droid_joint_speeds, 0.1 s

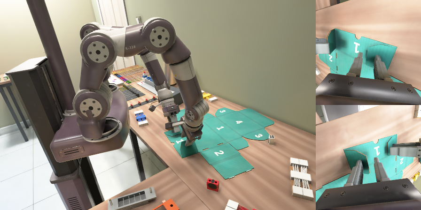R joints 4 21 52 93 58 35 -66, 366 -102 938, -6 49 -87, -12 86 49, 32. L joints -11 3 86 74 78 28 -56, 352 29 909, 7 -49 -87, -11 86 -49, 32. Torso joints 803. Base. Camera 172 -792 1461, 12 89 -44, 97 -20 -13

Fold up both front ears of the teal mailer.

[-0.09, 0.25, 0.18, -0.29, 0.26, -0.08, -0.21, 0.66, 0.00, 0.01, 0.00, -0.01, 0.00, 0.00, 0.00, 0.66, 0.001, 0.000, 0.000, 0.00]
